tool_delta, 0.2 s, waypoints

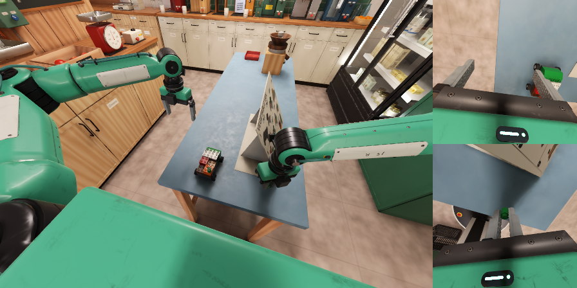R 179 475 216, 1 100 0, 98 -1 21, 14. L -154 397 500, -1 100 0, 94 1 -35, 110. Base. Head 17 50. Camera 573, 0 77 64, 100 0 0

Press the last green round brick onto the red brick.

R515446491500500501486 L500500501 B500500500
